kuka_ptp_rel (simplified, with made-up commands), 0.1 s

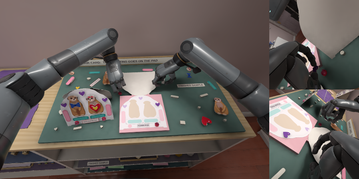R joints 42 49 -36 96 91 -79 -50, 564 -142 57, -1 -4 -100, -3 100 -4, 9, tips 17 28 108, 26 65 109, 6 44 75, -13 40 66. L joints 63 35 -54 73 110 -104 -120, 543 75 56, 1 -23 -97, 97 23 -4, 6, tips 17 -29 107, 25 -59 109, 6 -44 65, -13 -41 59. Torso joints 654. Base. Camera 126 1 554, 63 0 -77, -1 -100 0

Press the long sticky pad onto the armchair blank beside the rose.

R: PTP_REL {A1 -0.18, A2 -0.34, A3 0.02, A4 -1.31, A5 -2.88, A6 3.28, A7 5.38}
R: GRIP(9.6)
L: PTP_REL {A1 1.64, A2 0.23, A3 -3.46, A4 1.78, A5 1.58, A6 -0.85, A7 -4.21}
L: GRIP(0.0)
SET_torso({t1 2.1})
